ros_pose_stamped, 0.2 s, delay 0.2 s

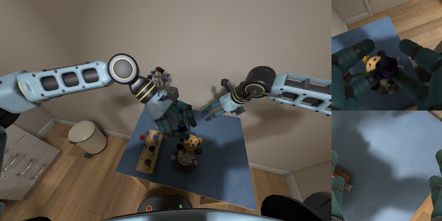R 452 -270 221, 30 8 -95, 26 -97 0, 112, tips 18 -65 131, 19 65 131, -19 64 131, -19 -65 131. L 304 -74 341, -42 -66 -63, -79 61 -11, 27, tips 19 22 131, 19 -22 131, -19 -8 128, -19 9 128. Base. Camera 130 -7 648, 63 -5 -78, -7 -100 0
right_pose: {position: {x: 0.4523, y: -0.2700, z: 0.2210}, orientation: {x: -0.979, y: -0.130, z: -0.153, w: 0.018}}
right_gripper: {position: 0.1117}
right_thumb: {thumb_x: 0.0181, thumb_y: -0.0646, thumb_z: 0.1314}
right_index: {index_x: 0.0186, index_y: 0.0646, index_z: 0.1313}
right_middle: {middle_x: -0.0186, middle_y: 0.0645, middle_z: 0.1312}
right_ring: {ring_x: -0.0186, ring_y: -0.0649, ring_z: 0.1310}
left_pose: {position: {x: 0.3036, y: -0.0739, z: 0.3413}, orientation: {x: 0.376, y: -0.820, z: 0.234, w: 0.362}}
left_gripper: {position: 0.0268}
left_thumb: {thumb_x: 0.0188, thumb_y: 0.0215, thumb_z: 0.1313}
left_index: {index_x: 0.0186, index_y: -0.0215, index_z: 0.1311}
left_middle: {middle_x: -0.0186, middle_y: -0.0082, middle_z: 0.1279}
left_ring: {ring_x: -0.0186, ring_y: 0.0089, ring_z: 0.1277}
base: {forward: 0.0000, left: 0.0000, turn_left: 0.000}

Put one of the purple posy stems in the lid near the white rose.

right_pose: {position: {x: 0.4523, y: -0.2702, z: 0.2211}, orientation: {x: -0.979, y: -0.130, z: -0.154, w: 0.019}}
right_thumb: {thumb_x: 0.0182, thumb_y: -0.0646, thumb_z: 0.1315}
right_index: {index_x: 0.0186, index_y: 0.0654, index_z: 0.1313}
right_middle: {middle_x: -0.0186, middle_y: 0.0652, middle_z: 0.1313}
right_ring: {ring_x: -0.0186, ring_y: -0.0651, ring_z: 0.1311}
left_pose: {position: {x: 0.2683, y: -0.1266, z: 0.3439}, orientation: {x: 0.295, y: -0.862, z: 0.205, w: 0.356}}
left_gripper: {position: 0.0267}
left_thumb: {thumb_x: 0.0188, thumb_y: 0.0216, thumb_z: 0.1313}
left_index: {index_x: 0.0186, index_y: -0.0210, index_z: 0.1311}
left_middle: {middle_x: -0.0186, middle_y: -0.0038, middle_z: 0.1260}
left_ring: {ring_x: -0.0186, ring_y: 0.0050, ring_z: 0.1259}
base: {forward: -0.0001, left: 0.0000, turn_left: 0.000}
